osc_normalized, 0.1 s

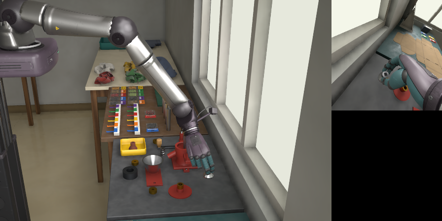R 687 -162 83, 29 2 -96, 6 -100 0, 15, tips 15 32 124, 24 61 126, 6 61 125, -10 40 61, -21 40 55. Base. Camera 423 -1215 751, 10 92 -38, 99 -10 0

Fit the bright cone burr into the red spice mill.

[-0.020, 0.057, 0.101, -0.001, -0.002, 0.115, 1.00, 0.000, 0.006, -0.006, 0.000, -0.007, -0.006, 0.000, 0.000, 0.000, 0.000, 0.000, 0.000, -0.001, 0.004, -0.008, 0.000, 0.000, 0.000]
